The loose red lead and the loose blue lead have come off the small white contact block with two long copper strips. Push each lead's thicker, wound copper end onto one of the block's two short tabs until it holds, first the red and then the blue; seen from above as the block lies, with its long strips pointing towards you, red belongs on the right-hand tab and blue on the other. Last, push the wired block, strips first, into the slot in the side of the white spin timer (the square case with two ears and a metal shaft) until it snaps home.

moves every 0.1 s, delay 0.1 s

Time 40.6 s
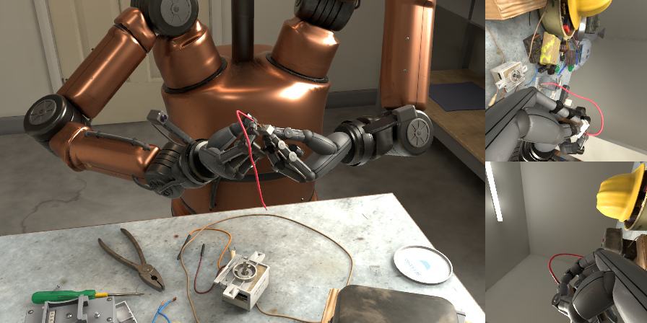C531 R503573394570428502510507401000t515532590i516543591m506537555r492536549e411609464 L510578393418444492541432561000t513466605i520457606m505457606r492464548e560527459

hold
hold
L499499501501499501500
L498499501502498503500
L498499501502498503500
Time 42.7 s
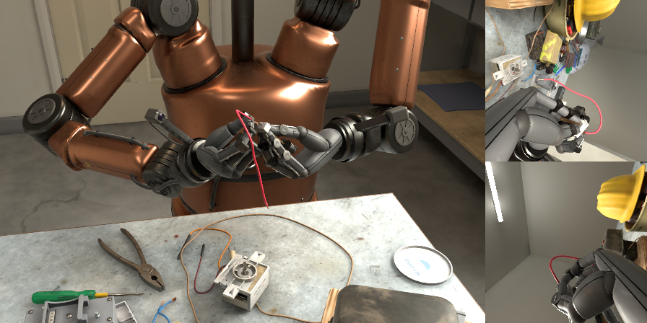C531 R503572393569428501509507401000t516533590i516543591m506538553r492537546e410609464 L508577393423439484541431560000t512466604i520457605m505457605r492464547e560526459

hold
hold
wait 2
L495496500
L494495501500500501500
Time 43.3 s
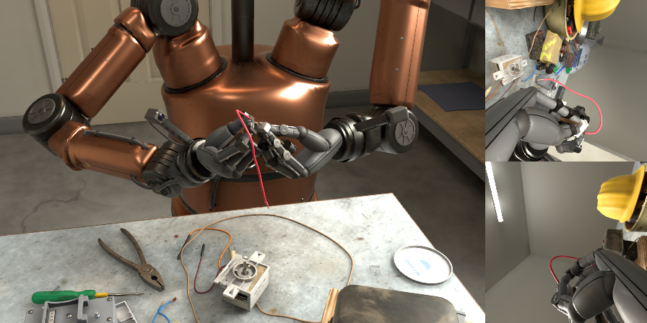C531 R503572393569428501509507401000t516533590i516543591m506538553r492537546e410609464 L508577393423439483541431560000t512466604i520457605m505457605r492464547e560525459

L493494501501499501500
L492494501501499501500
hold
hold
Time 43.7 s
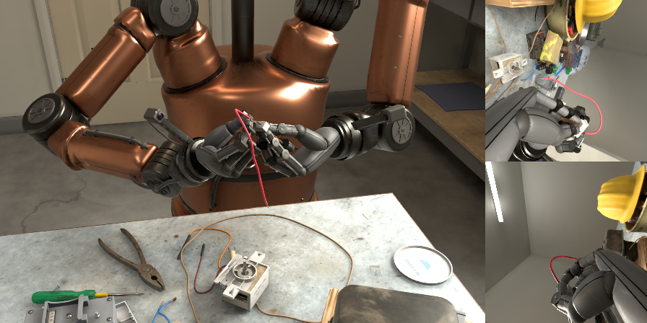C531 R502572393569428501509507401000t516533590i516543591m506538553r492537546e410608464 L508576393424438481541431560000t512465604i520457605m505457605r492464547e560525460

hold
hold
hold
L490491501499501502500
L487487502499500503500
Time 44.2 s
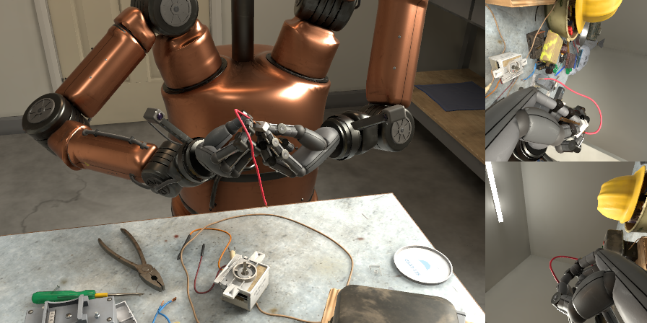C531 R502572393569428501509507401000t516533590i516543591m506538553r492537546e410608464 L508576393424438481541431560000t512465604i520457605m505457605r492464547e560525460

R505504502500499501500 L487486502i499506498
L488487502500501502500
hold
L489489501
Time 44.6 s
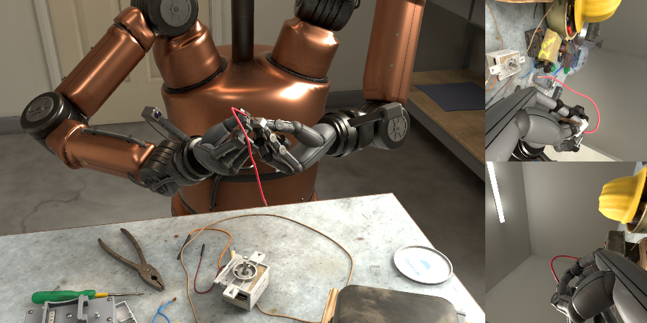C531 R501571393569428502509506401000t516532590i516543591m506538553r492537546e409608464 L507575394425437479542431559000t513465604i520457605m505457604r492464547e560524460

hold
hold
hold
hold
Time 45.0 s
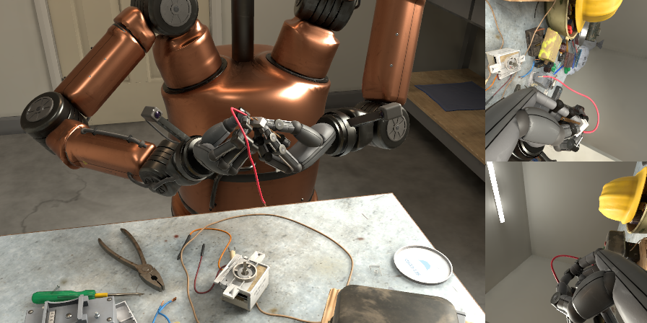C531 R501571393569428502509506401000t516532590i516543591m506538553r492537546e409608464 L507575394425437479542431559000t513465604i520457605m505457604r492464547e560524460

L489488500497503499500
L489487500495504498500
L491489499495505498500
L493492499495505498500
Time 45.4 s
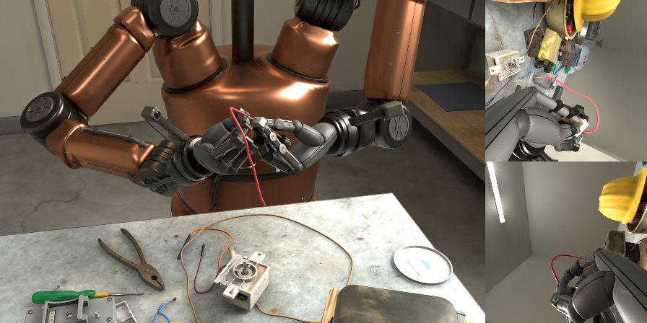C531 R501571393569428502509506401000t516532590i516542591m506538553r492537546e409608464 L507575394424438482541431560000t513465604i520457605m505457604r492464547e560524460

L495494499496504498500
L496495499496504498500
L496495499497503498500
L497496499498502499500
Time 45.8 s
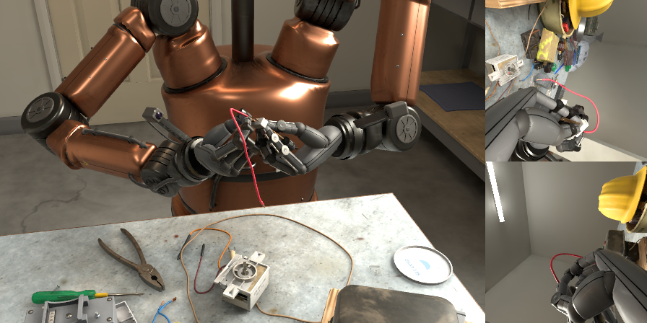C531 R502571393569428502509506401000t516532590i516542591m506538553r492537546e410608464 L507575393421440489542433561000t513465604i520457605m504457604r492464547e560525460

R505504501
L495495500499501500500
L495495500
hold
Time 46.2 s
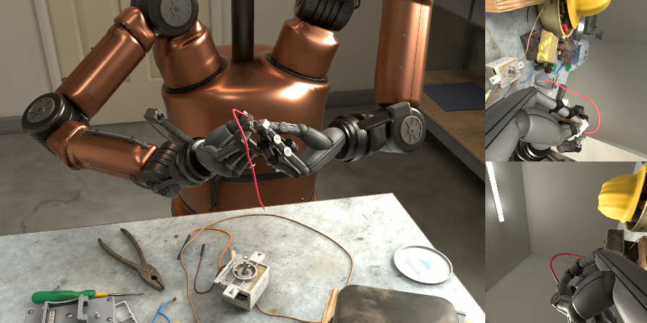C531 R502572393569428502509506401000t516532590i516543591m506538553r492537546e410608464 L508576393419442490542433561000t512466604i520457605m504457605r492464547e560526459

hold
hold
hold
hold
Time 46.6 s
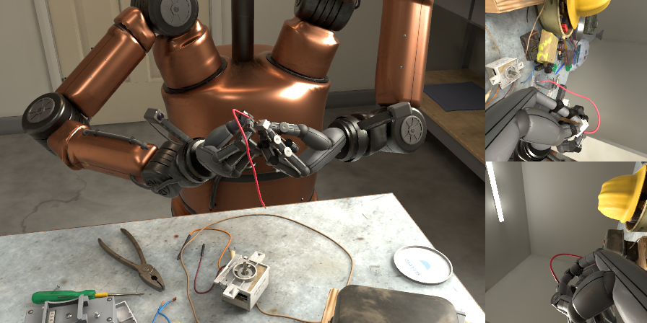C531 R502572393569428502509506401000t516532590i516543591m506538553r492537546e410608464 L508576393419442491542433561000t512466604i520457605m504457605r492464547e560526459

L496497500
L498499500
L500500501
L501501501e497502498
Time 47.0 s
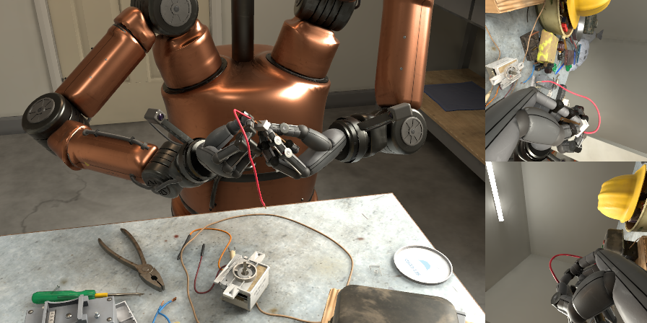C531 R503572393570428502510506401000t516532590i516543591m506538553r492537546e410608464 L508576393420441491542433561000t512466604i520457605m504457605r492464547e561526459

L501502500
L502503500
hold
Rt500507496i501493496 Lt501493498i499503499m500504498
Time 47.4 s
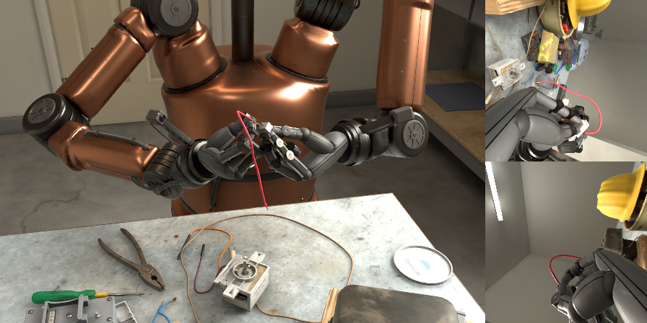C531 R503573394570428502510507401000t516532590i516543592m506538553r492537546e410608464 L509577393420441492542433561000t512466604i520458605m504457605r492464547e560527458

Rt500505498i501496498 Lr500500501
Ri500495497
Lt501492497
Rt500506497
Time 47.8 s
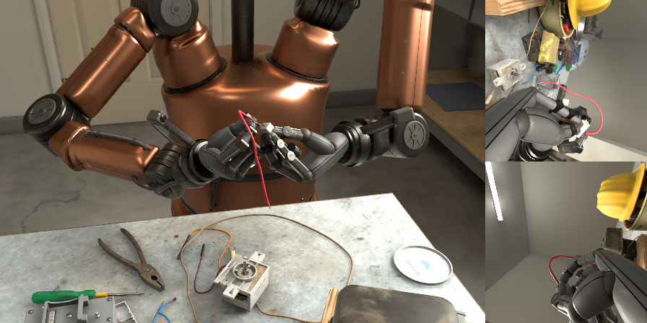C531 R503573394570428502510507401000t515532591i517543592m506538553r492537546e410609464 L509577393420441491542433561000t512466605i520457605m505457605r492464547e560527458

hold
hold
Ri501494496
hold
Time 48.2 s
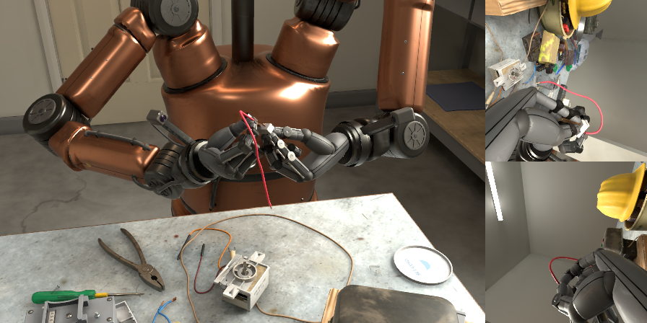C531 R503573394570428502510507401000t514532591i516543592m506538553r492537546e410608464 L509578393420441491542433561000t512466604i520457605m505457605r492464548e560527458

Rt501504497i501497497m500500502r500499502
Rt501499499i500504499m500498503r500499504
Rt500494500i499509500m499499508r500498507
Rt500492500i499510500m499499508r500499506
